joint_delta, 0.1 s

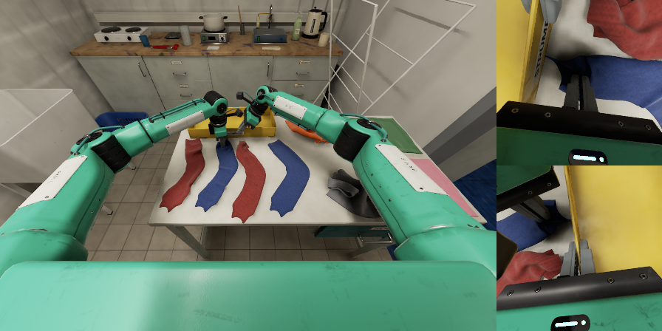R joints 77 10 -83 51 -74 65 -59, 752 42 906, -2 57 -82, 100 2 -1, 5. L joints 73 23 -78 76 73 -90 -27, 688 118 881, 1 -1 -100, -98 -22 -1, 4. Torso joints 642. Base. Head 0 52. Camera 133 0 1426, 62 0 -79, 0 -100 0

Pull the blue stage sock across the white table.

R500504498506493486511495 L497503500512504493506496 B500500500 E500500
